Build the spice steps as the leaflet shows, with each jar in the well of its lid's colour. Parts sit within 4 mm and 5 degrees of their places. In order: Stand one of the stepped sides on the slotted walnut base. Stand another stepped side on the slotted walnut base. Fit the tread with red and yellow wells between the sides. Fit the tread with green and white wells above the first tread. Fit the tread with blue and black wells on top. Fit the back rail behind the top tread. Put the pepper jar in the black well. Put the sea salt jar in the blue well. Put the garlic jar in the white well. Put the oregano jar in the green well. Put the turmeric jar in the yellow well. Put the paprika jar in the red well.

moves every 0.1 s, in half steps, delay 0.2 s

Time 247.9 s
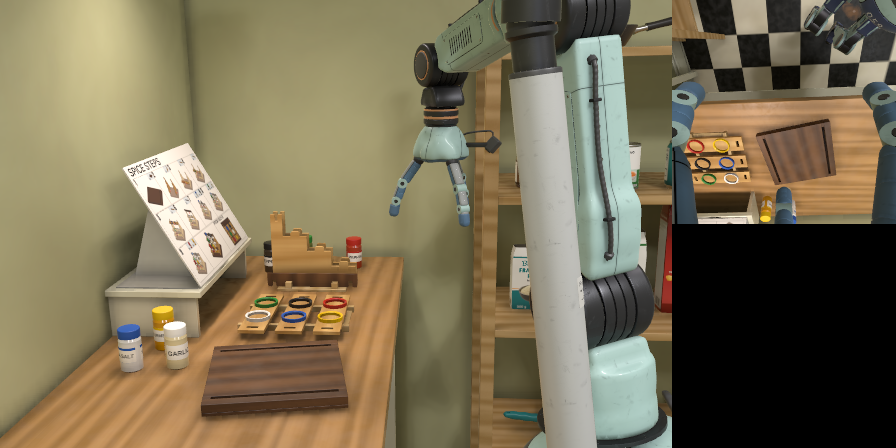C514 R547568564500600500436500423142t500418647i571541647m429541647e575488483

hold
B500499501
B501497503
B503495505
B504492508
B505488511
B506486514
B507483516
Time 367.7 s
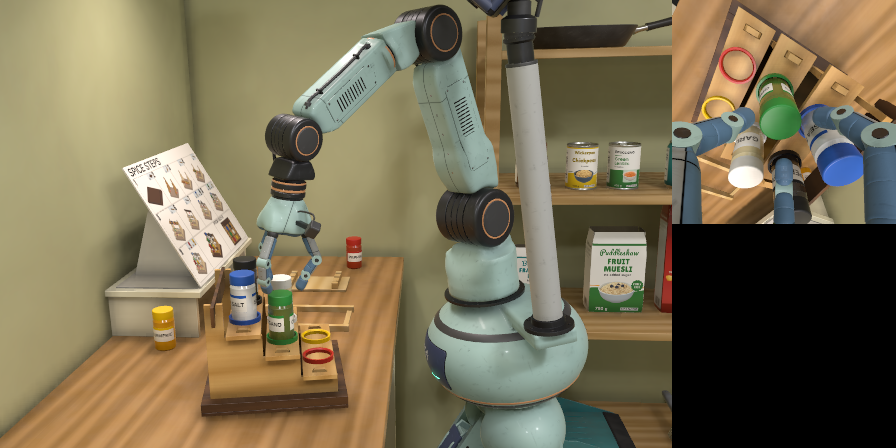C514 R473593552486599499401486493059t500462647i533519647m468519647e545491599

R423470568510490491500
R413488576512490490500
R408504579512490490500
R406516580510492493500
R408532575508492493500
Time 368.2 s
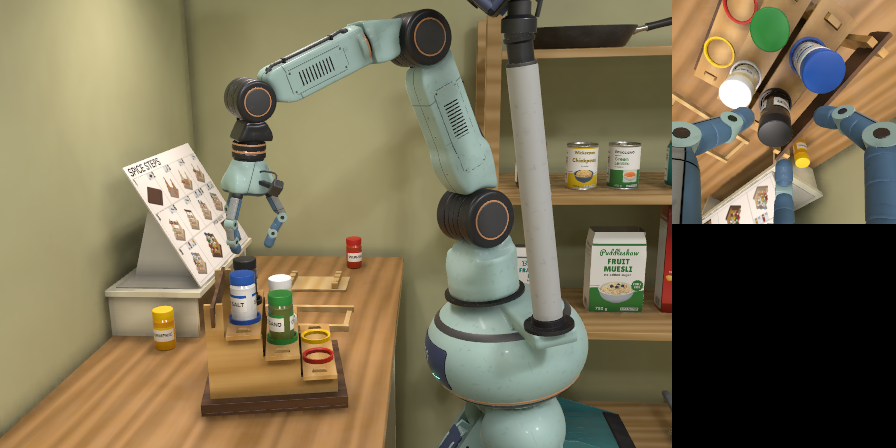C514 R456580568493600505401493485061t500462647i534519647m467519647e537494599

R411548570507494496500
R412562566507494496500
R416568560507494496500
R421576554507496496500
R424580551506496498500
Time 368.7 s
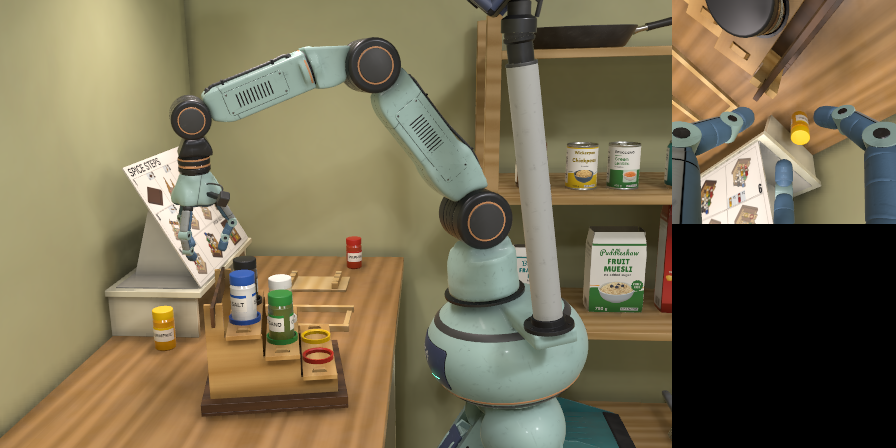C514 R431590589500599511403502478061t500462647i534519647m467519647e514506598

R428580546504494499500
R435576541504496499500
R449560531504498499500
R466542519504498499500
R483522507
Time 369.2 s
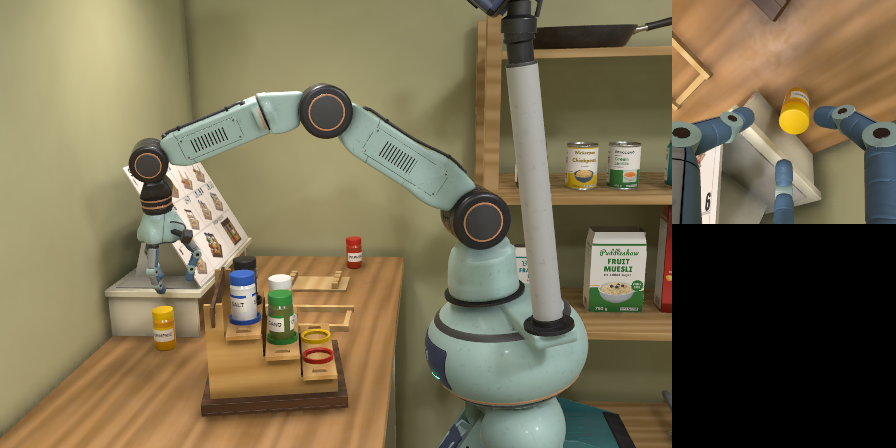C514 R413608602504599515404507474061t500462647i534519647m467519647e493527601

hold
hold
hold
R499518503t500505500i495497500m505497500
R497536503
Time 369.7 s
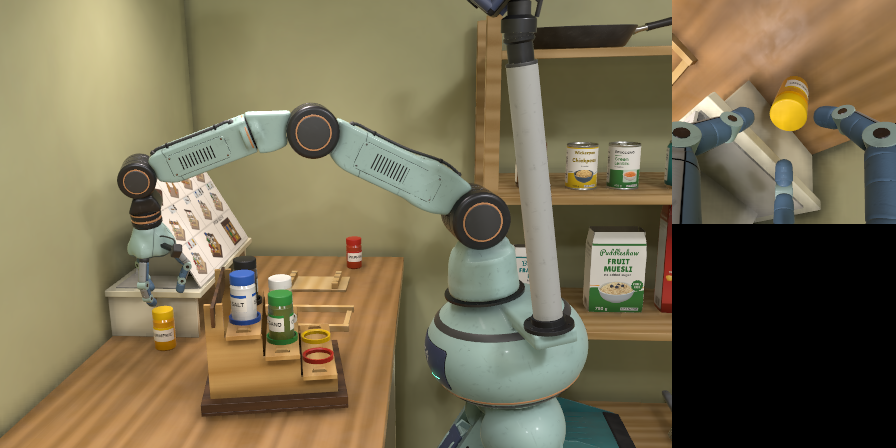C514 R407616606504598517404509473061t500462647i534519647m467519647e489534602

R499544503t500505500i495497500m505497500
R499544503t500505500i495497500m505497500
R500536500t500505500i495497500m505497500
R500526500t500505500i495497500m505497500
R500512500t500501500i495497500m505497500
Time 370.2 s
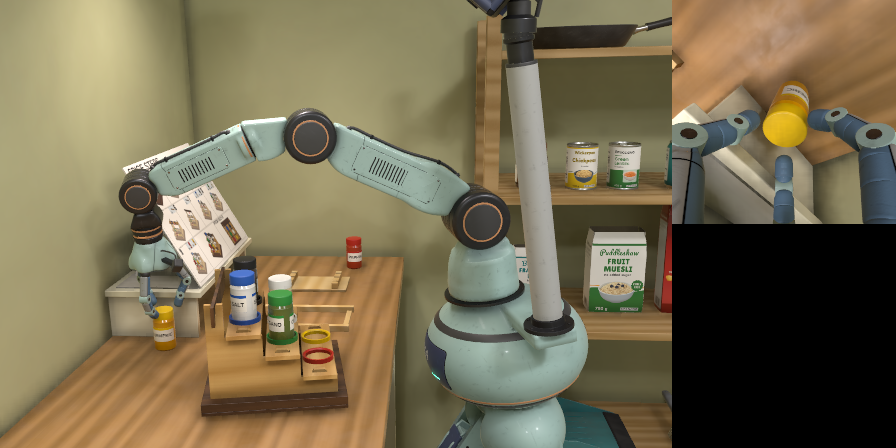C514 R406624606504598517404509473049t500467647i528516647m472516647e487538602

Rt500503499i496498499m504498499
Rt500508497i490495496m510494496
Rt500513495i485492492m516491492
Rt500514495i483491492m517490492
hold
Ri484491493
hold
R500496500
R500482500500496500500
R502460499498490501500
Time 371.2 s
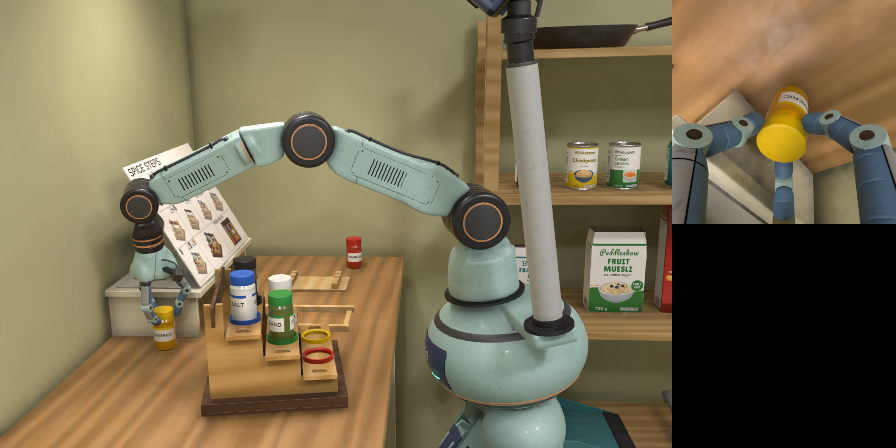C514 R407628606504598517404509473039t500472646i523513646m476513647e486539602

R506434500498480501500
R513414500497468499500
R525400499495458497500
R539394498495452497500
R560400498495450497500
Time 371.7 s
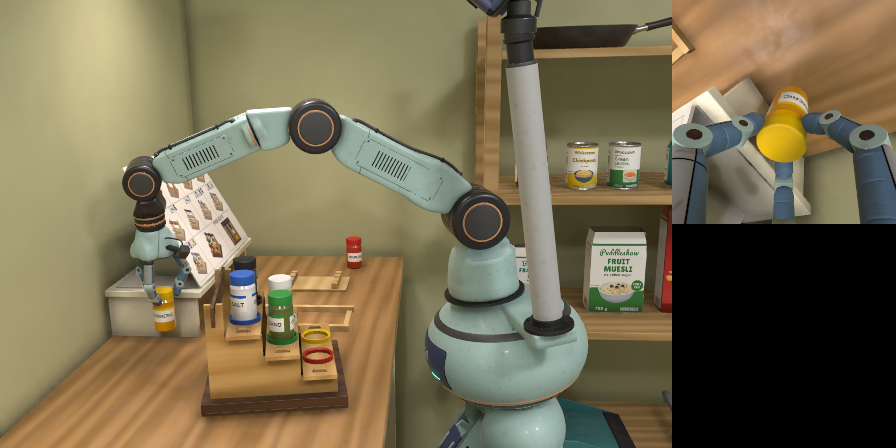C514 R408615606502599516409508458039t500472646i523513646m476513647e491531602

R576414495495450497500
R592432492497450499500
R604448490497450499500
R613462487497452499500
R617474484497456499500
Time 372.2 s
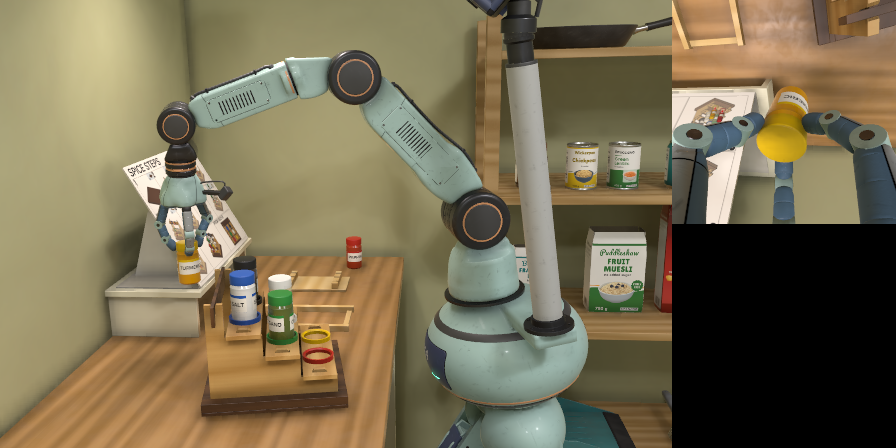C514 R425590605496599512439507421039t500472646i523513646m476513647e512507604

R617482480499458498500
R619488477500458500500
R617494472500456500500
R614502464500454500500
R606514456500452500500
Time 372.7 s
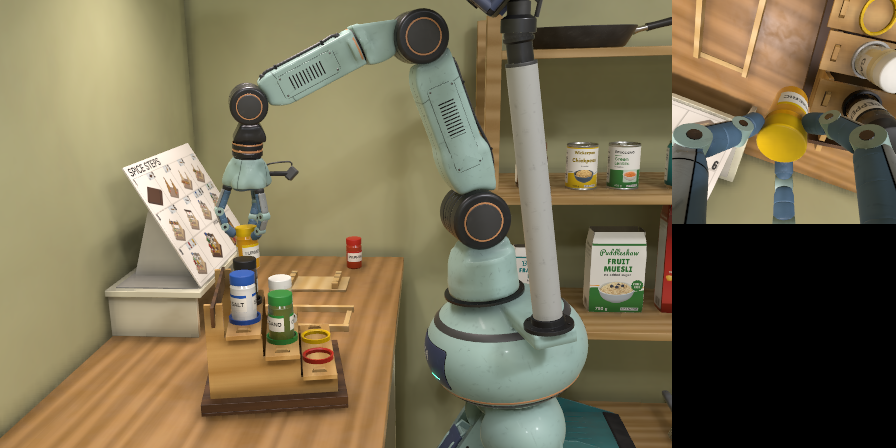C514 R457583600491599508478506403039t500472646i523513646m476513647e544491606

R593528450500450500500
R572548442501450502500
R548566439501450502500
R526574442501452502500
R513576448501456502500
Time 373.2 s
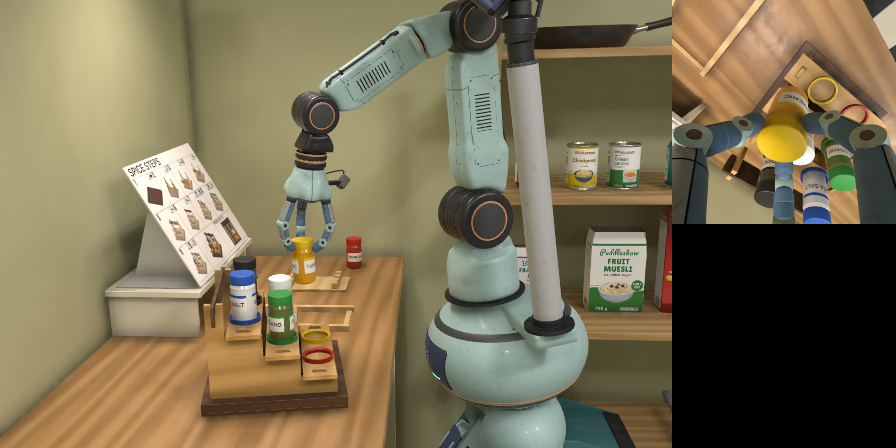C514 R484589587486599504524507403039t500472646i523513646m476513647e565487611

R504560465501470502500
R500542481501482502500i485491493m516489492
R500522494
hold
hold
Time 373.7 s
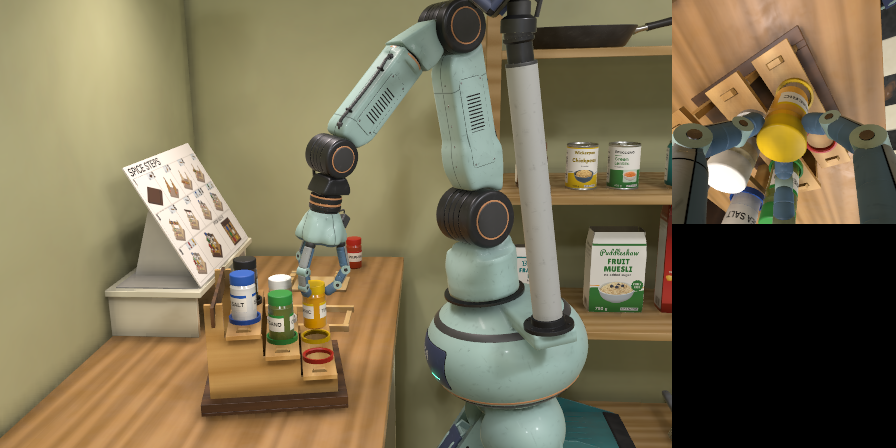C514 R488607575484599500555509417039t500472646i523513646m476513647e556488607

hold
R501506497
R501512496498500501500
R501514497
R502514499
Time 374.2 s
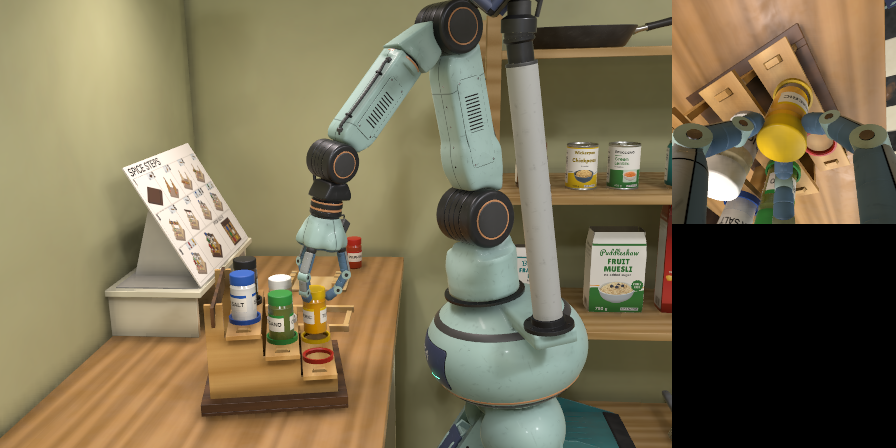C514 R488609575483599499555509417039t500472646i523513646m476513646e555488607

R500514500
R500512500t500510496i489493495m512492494
R500506500t500503499i496498499m504497499
Rt500499500i501501500m499500500
Rt500497500i503502500m497501500
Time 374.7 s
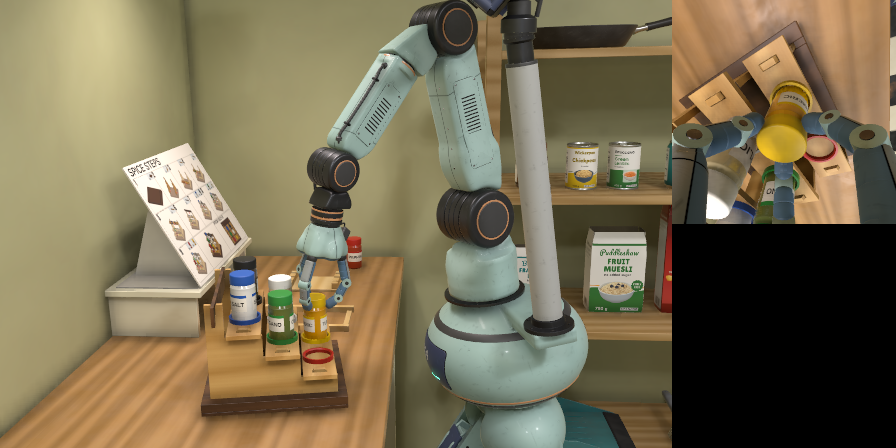C514 R488612575483599499555509417039t500472646i523513646m476513646e553489605

Rt500496500i504502500m497502500
hold
Rt500499500i503502500m497502500
hold
Rt500499500
hold
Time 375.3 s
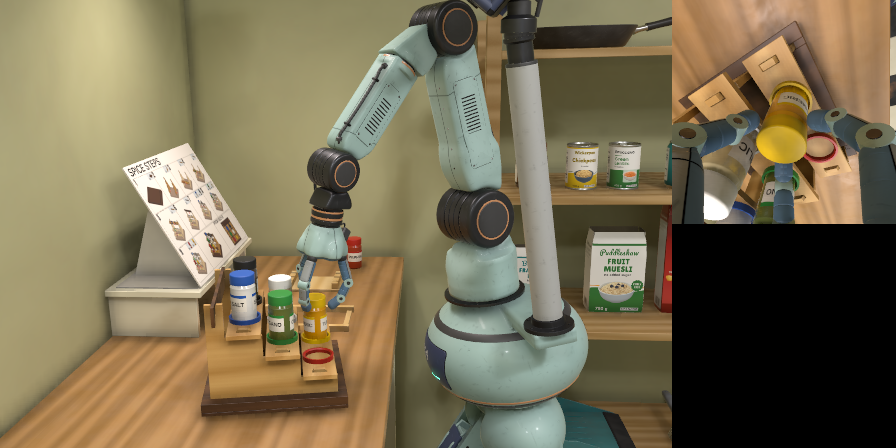C514 R488612575483599499555508417049t500467646i528516646m472516647e552489605

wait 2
R500478500t500495500i504503500m496503500
R501458504
R507456523500502500500m497502500
R514464546499506498500
R521474575499510496500
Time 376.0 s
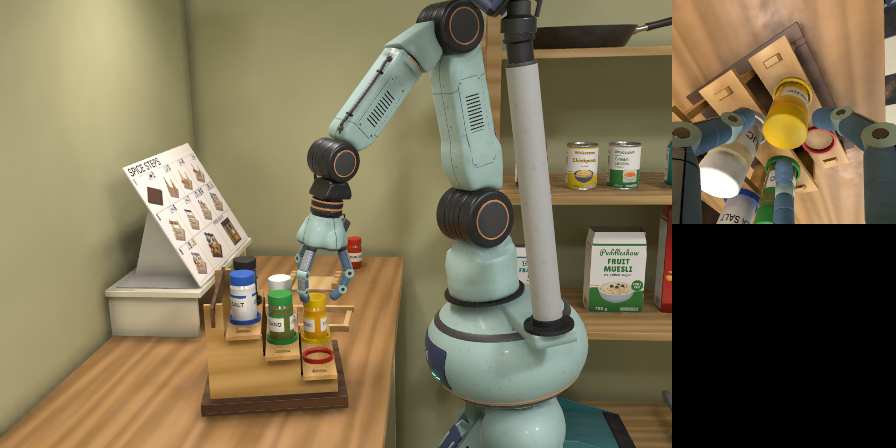C514 R488608575483599499555508417058t500462646i532518647m468519647e556488607

R527482600499514496500
R530492614499514496500
R528498617499514496500
R526502617501516496500
R525506620501516496500
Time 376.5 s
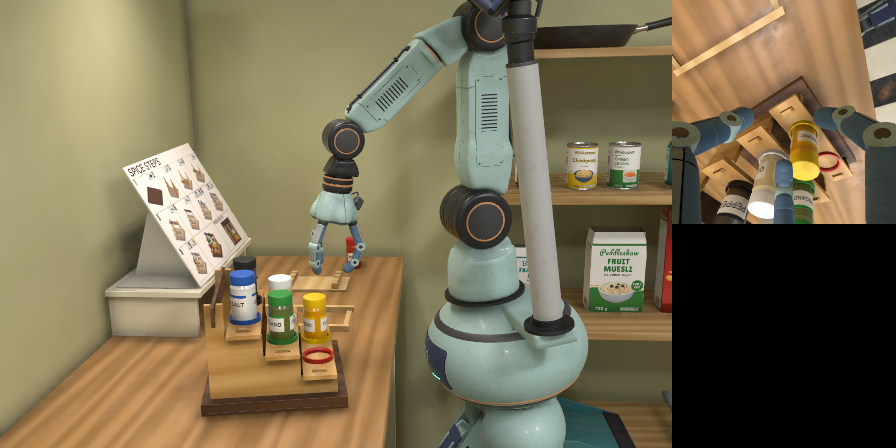C514 R495601600486599498546505411061t500461646i533519647m467519647e572487611

R521510621501514496500
R517512622501514496500
R516514623501514496500
R514514624503514495500
R512516624503514495500
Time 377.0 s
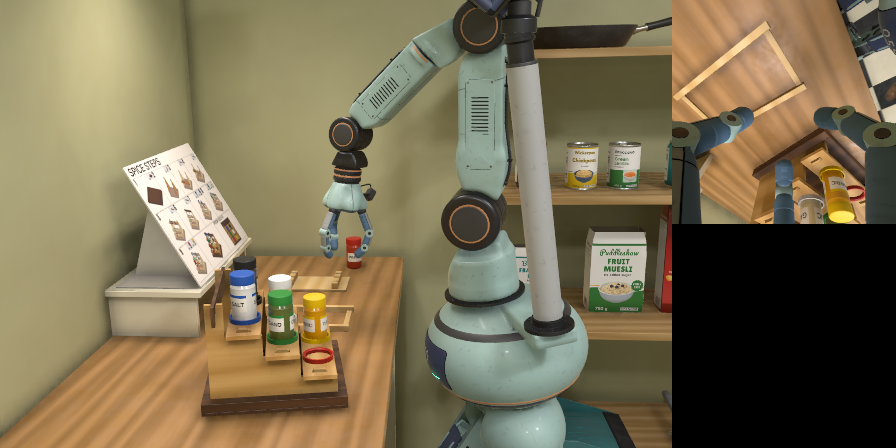C514 R501603633489599498533502406061t500461646i533519647m467519647e571487602

R510518625503514497500
R508518625503514497500
R505518624503514495500
R505518622501514496500
R505518624501516496500
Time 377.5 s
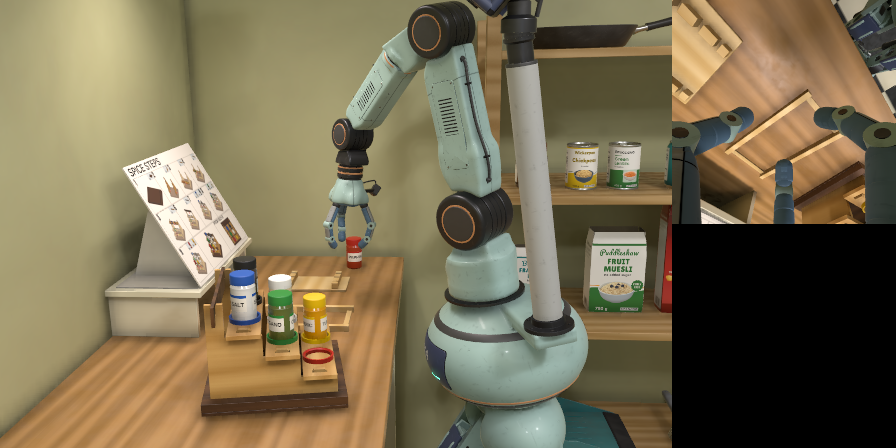C514 R505607666492600499521500402061t500461646i533519647m467519647e553489612

R505516624503518495500
R505516624503518495500
R505514624503518495500
R507514623503518495500
R507512623501518496500
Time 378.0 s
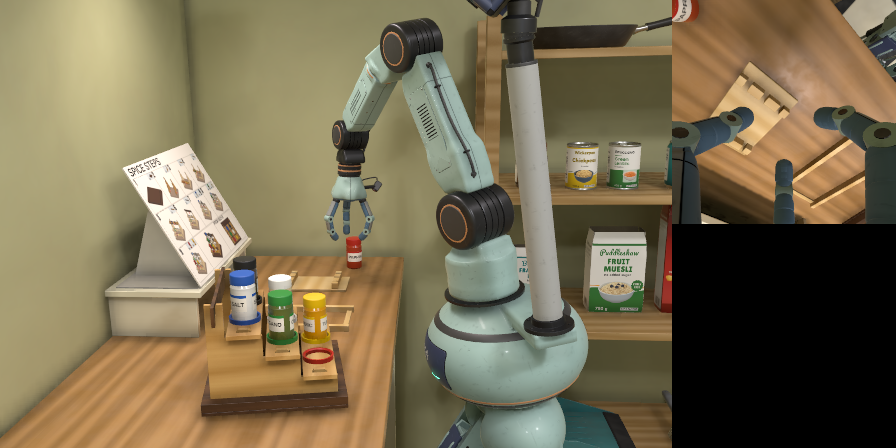C514 R506611696495600499507499400061t500461646i533519647m467519647e540496635

R507512623501516496500
R507514615503512497500
R507514603503508497500
R504510580
R502508554502502499500
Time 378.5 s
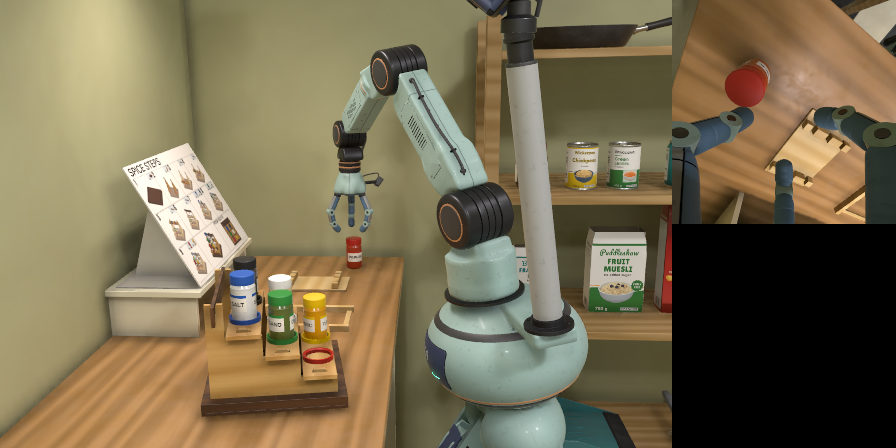C514 R509614729499600499492499400061t500461646i533519647m467519647e536508658

R502504527
hold
hold
hold
R500520500t500505500i496497500m505497500
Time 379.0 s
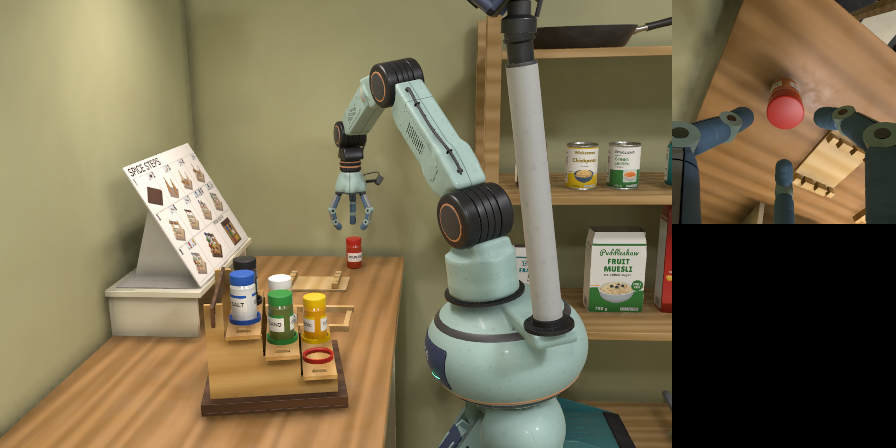C514 R510616742500600500490500400061t500461646i533519647m467519647e535516667

R501538497
R501546497t500505500i496497500
R502548499t500504500i496498500m505497500
R502540499t500504500i496498500m505497500
R500526500t500504500i496498500m505497500
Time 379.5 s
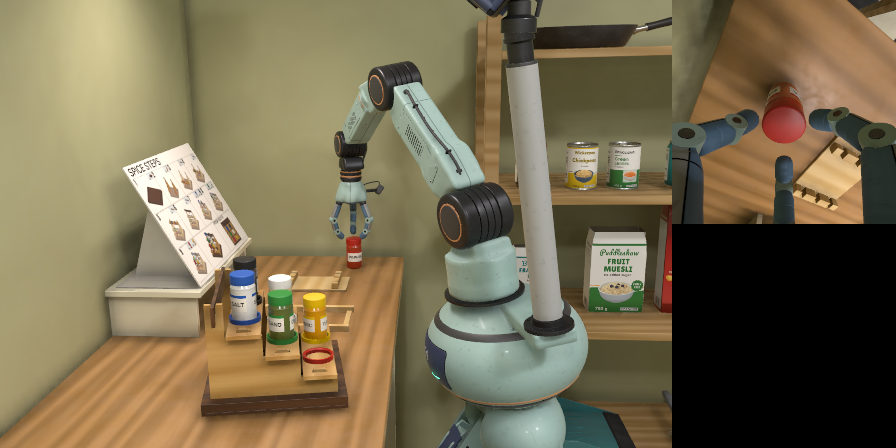C514 R510624742500600500490500400050t500467646i529516646m472516647e534518669

R500514500t500504500i496498500m505497500
Rt500499500i500501500m505497500
Rt500501500i499499500m501499500
Rt500506498i493495497m506496497
Rt500511497i486492495m513493494
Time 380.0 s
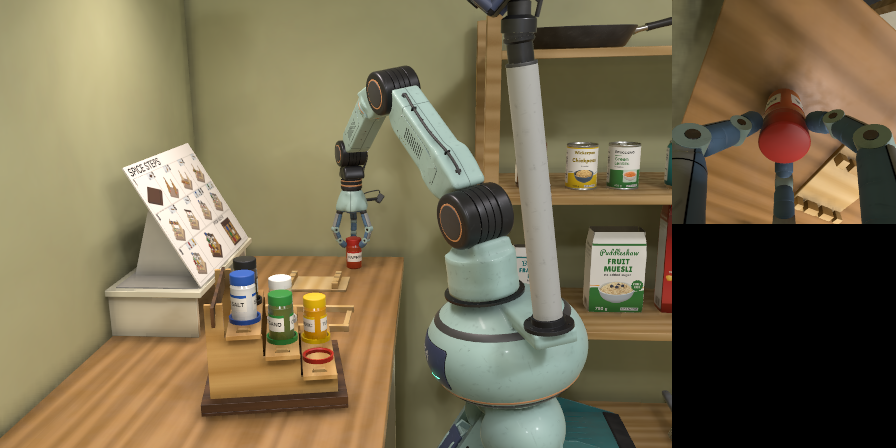C514 R510629742500600500490500400042t500469647i526516647m478513647e533520671

Rt500514495i482490492m517491491
Ri483490493m516491492
hold
R499496498
R500484494
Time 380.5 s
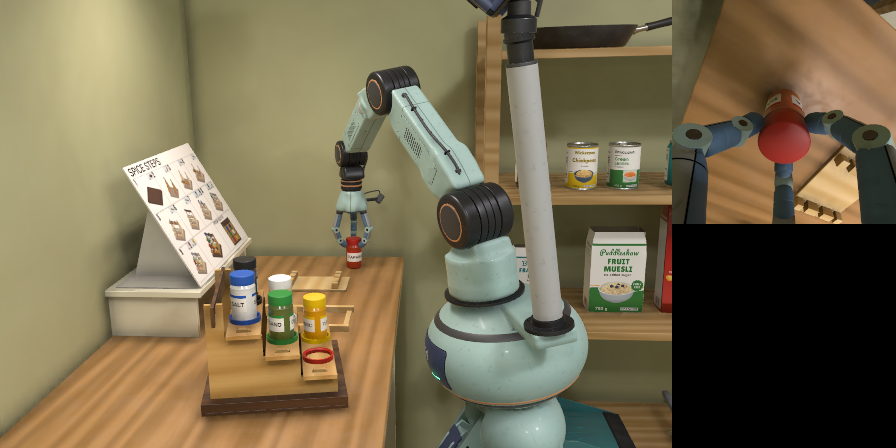C514 R510629742500600500490500400038t500472646i525515646m479512646e533520671

R498468486500498500500
R494452462500496500500
R491442438500494500500
R486436416500492500500
R485432404500492500500
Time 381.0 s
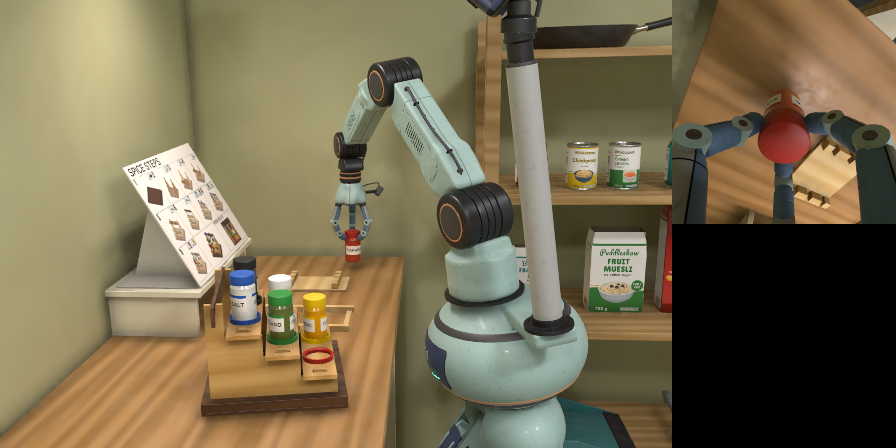C514 R509621736500600500492500400038t500472646i524515646m479512646e534515666

R485432398498492501500
R486434395497490499500
R485438393497490499500
R482442390498490501500
R484446388498490501500m516493493
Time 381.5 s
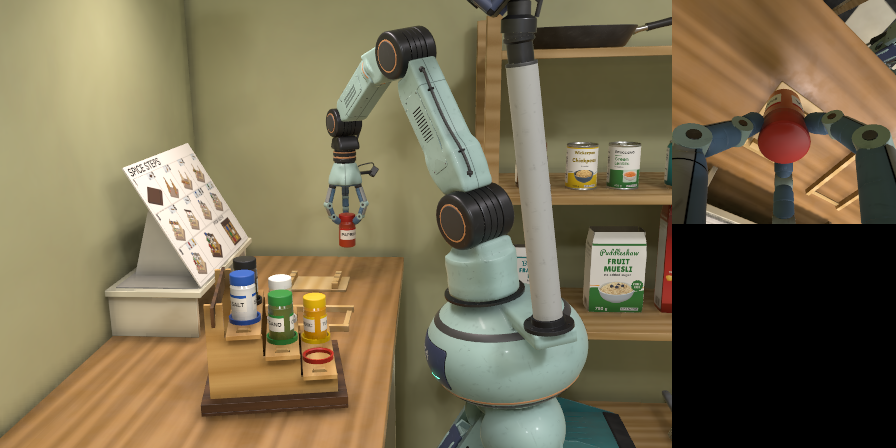C514 R505603709500600501501501400038t500472646i524515646m479512646e538499642

R484448388497490499500
R484454388497490499500
R485460385498492501500
R484466383498492501500
R486470381497490499500
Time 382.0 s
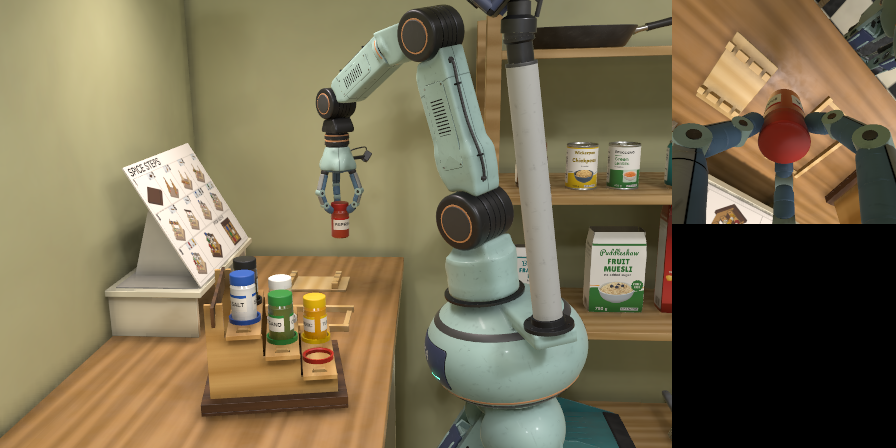C514 R500589678500600501510501400038t500472646i525515646m479512646e548490618

R486476381497490499500
R485482379498490501500
R485488379498490501500
R486490376496490501500
R486492376496490501500
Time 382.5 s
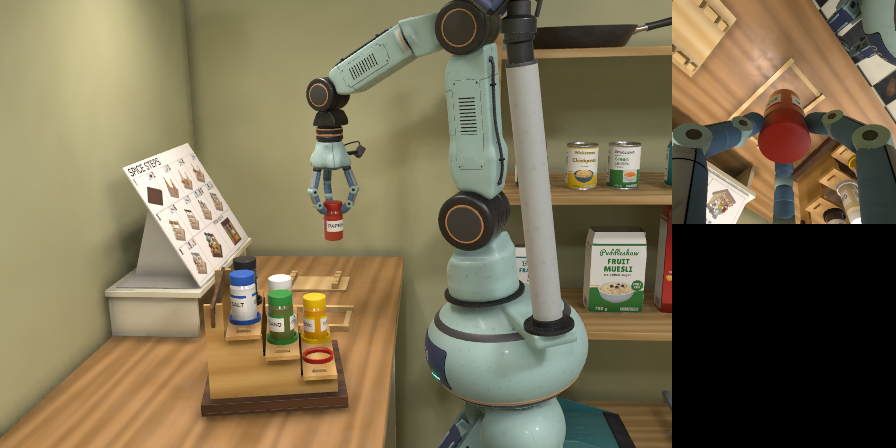C514 R496583645500600502519502402038t500472646i525515646m479512646e564488603

R488496376497490499500
R488498376497490499500
R489498378498488501500
R488496376496488501500
R490496375496488501500
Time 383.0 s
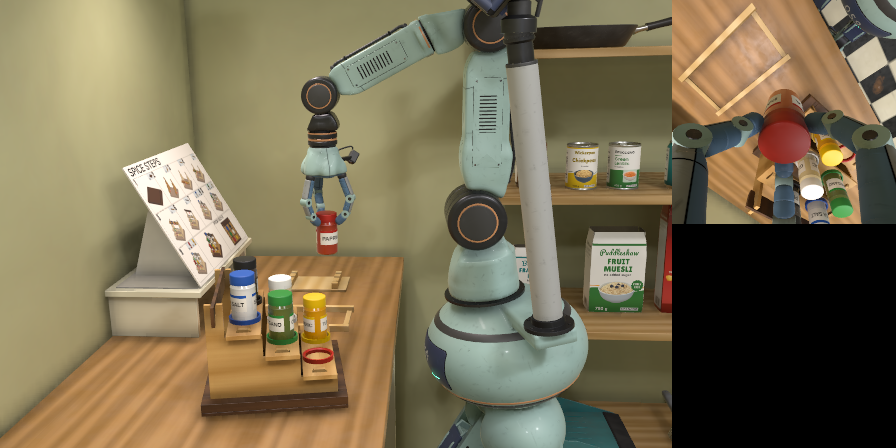C514 R493581612500600502528501404038t500472646i525515646m479512646e574487606

R490500375497488499500
R491504377497486499500
R493512377498486501500
R493522378498484501500
R494544387496482499500t500513495m515493494
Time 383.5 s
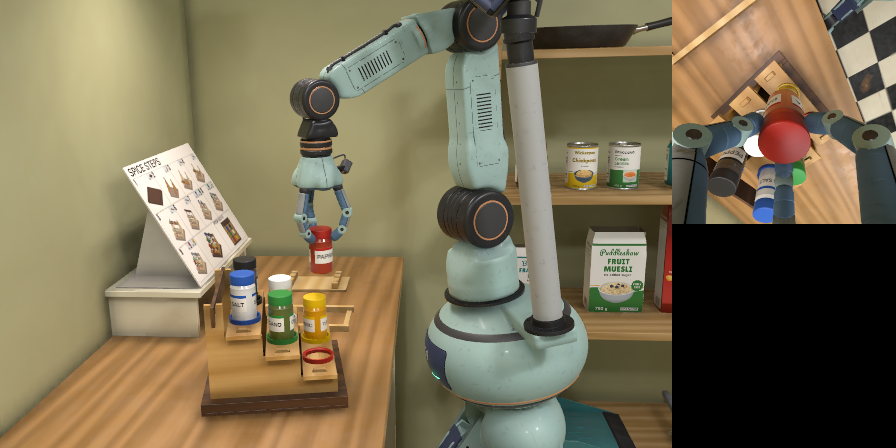C514 R490582578499600502540502408038t500472646i525515646m479512646e566487611

R493566404496482499500
R495582432498484501500
R497590457498486501500
R497576478498490501500
R498554492
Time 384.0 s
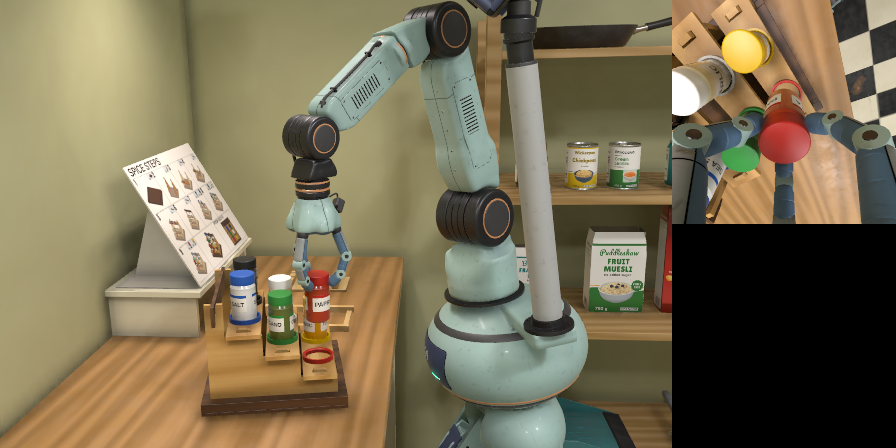C514 R489596554499600501552501415038t500472646i524515646m479512646e549490602

R499530498
hold
hold
hold
R501506502497500499500
R499514503
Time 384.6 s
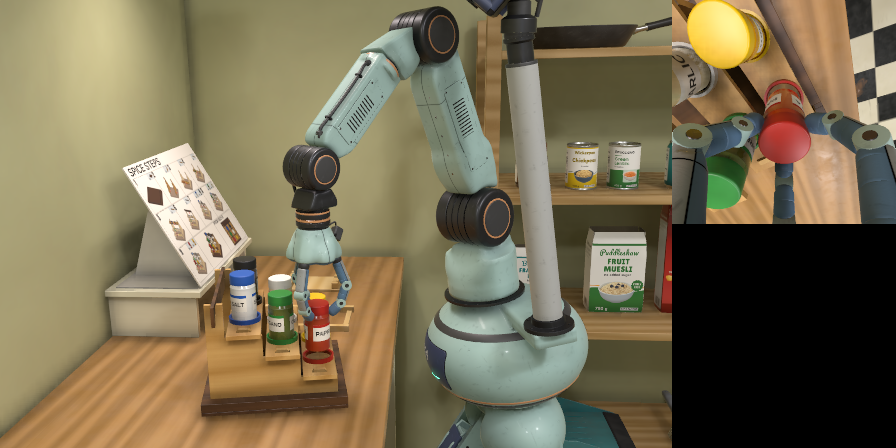C514 R489608552499600500556501417038t500472646i524515646m479512646e542492596

R498516501497500499500
R500514500
R500514500
R498512501t500510497i487492495m512494496
Rt500503499i495497499m504498499
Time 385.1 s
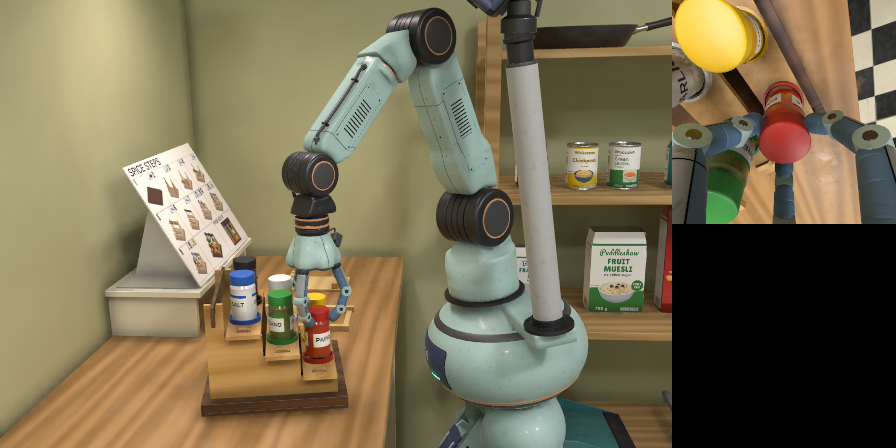C514 R489611552500600498556499417038t500472646i524515646m479512646e541493595

Rt500499500i501500500m499500500
Rt500497500i503501500m498501500
Rt500496500i503501500m497502500
hold
Rt500499500m498501500
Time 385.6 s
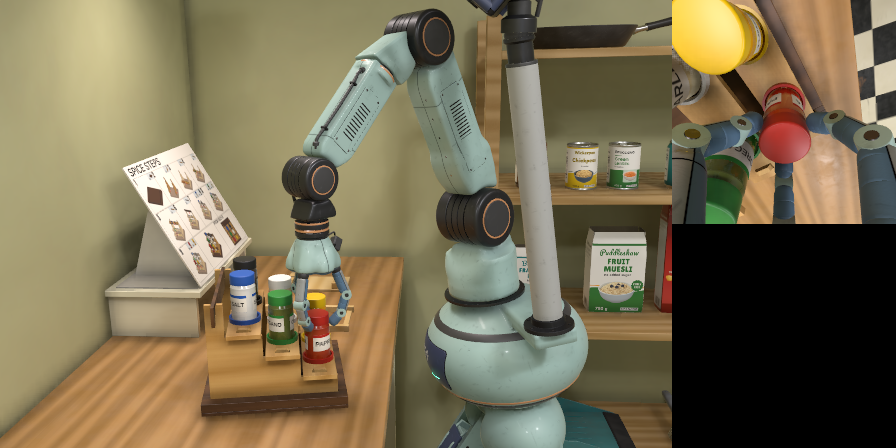C514 R489613552500600498556499417042t500470646i526516647m477513647e540493595

Rm496502500
hold
hold
Ri501500500
Rt500499501
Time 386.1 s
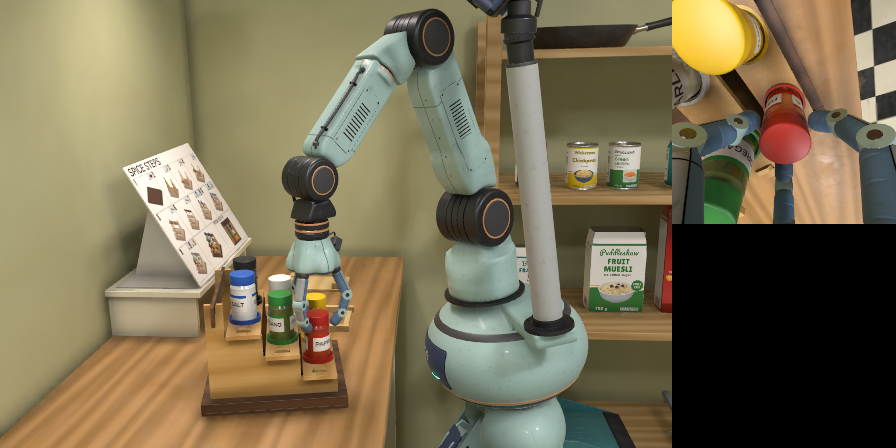C514 R489613552500600498556499417049t500468646i528517647m472516647e540493595

hold
R500498500
R502482499
R502460499t500495500i505502500m495503500
R500438500t500483500i515508500m485509500
R500424500
R500412500t500490499
R500410500
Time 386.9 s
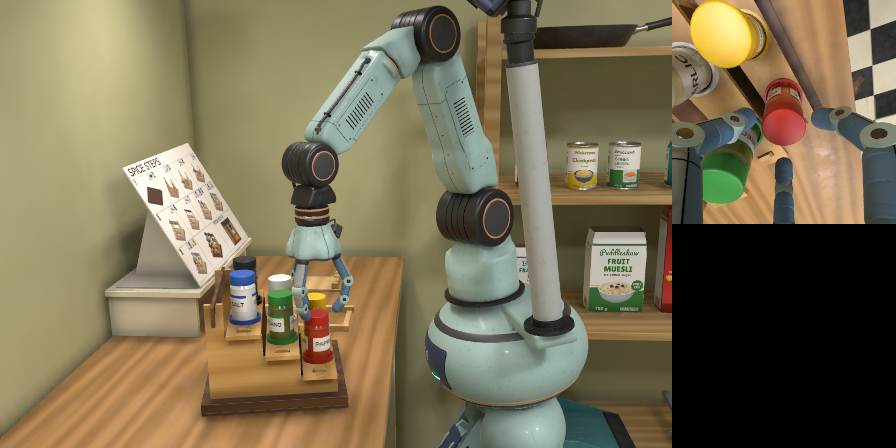C514 R489605552500600498556499417063t500460647i534519647m466519647e544492598

R500414500
R500422500
R500438500
R502460499
R500480500
